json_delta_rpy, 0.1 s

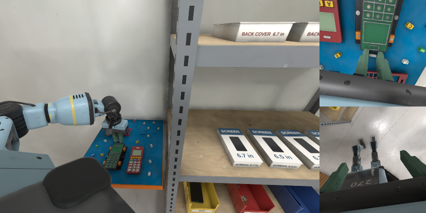R 263 -141 357, 0 0 -100, 0 -100 0, 110. L 389 524 51, 1 2 -100, -50 87 1, 17. Base. Head 39 32. Camera 151 56 548, 66 54 -52, 63 -78 0

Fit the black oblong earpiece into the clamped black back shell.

{"left": {"position": {"x": -2.0, "y": -0.8, "z": 0.4}, "rotation": {"roll": 0.1, "pitch": -0.1, "yaw": 1.0}, "grip": 0.12}}
